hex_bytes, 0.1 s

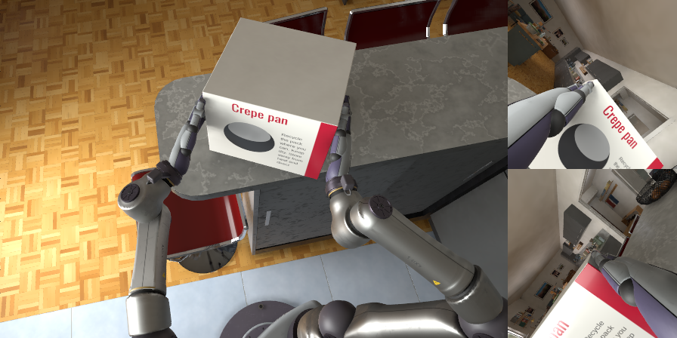R 125 679 410, -73 3 68, 68 9 73, 34, tips 61 114 82, 34 159 105, 5 171 109, -22 161 104. L -48 697 397, 98 -4 18, 18 7 -98, 37, tips 62 -114 83, 34 -162 101, 5 -173 107, -23 -163 102. Camera 1985, 1 92 40, 100 -1 0

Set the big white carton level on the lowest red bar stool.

800800800800800800B4F800800800800800800800800800800800800800800800800800800CEB8008008008008008008008008008027FB7F0
